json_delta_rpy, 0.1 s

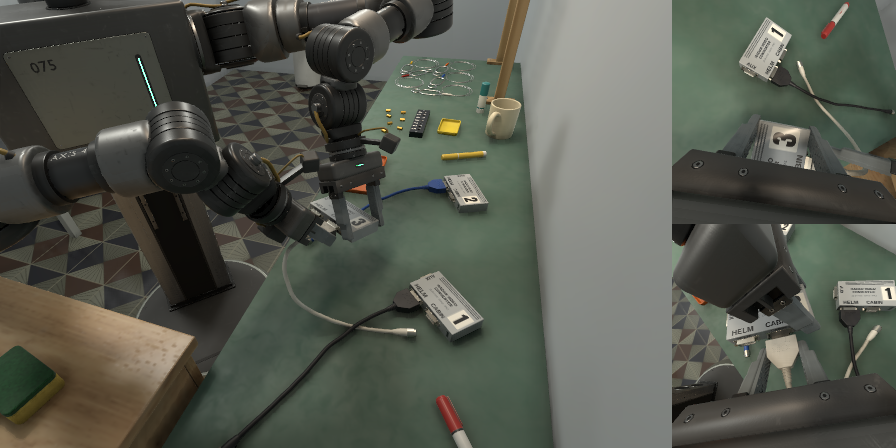R 453 262 120, -13 59 -80, 97 24 2, 39. L 474 337 119, 49 -4 -87, 23 -96 17, 65. Camera 904 91 554, -69 31 -66, 44 90 -4

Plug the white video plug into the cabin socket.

{"right": {"position": {"x": -1.0, "y": 2.1, "z": -0.2}, "grip": 0.00}, "left": {"position": {"x": 0.3, "y": -0.9, "z": 0.4}, "rotation": {"roll": -0.2, "pitch": -0.1, "yaw": 0.1}, "grip": 0.50}}
